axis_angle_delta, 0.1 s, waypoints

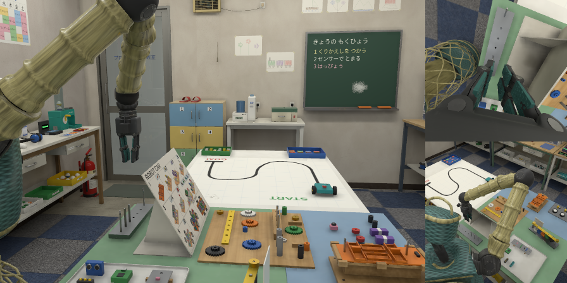R 550 -84 1009, 1 0 -100, 68 -73 0, 20. Base. Camera -64 -1298 1309, 63 76 -18, 77 -64 -1

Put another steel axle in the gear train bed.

position: 4.8 -4.4 5.0; rotation: -0.28 0.96 0.08 0.4; gripper: 2.4
base: 0.0 0.0 0.0
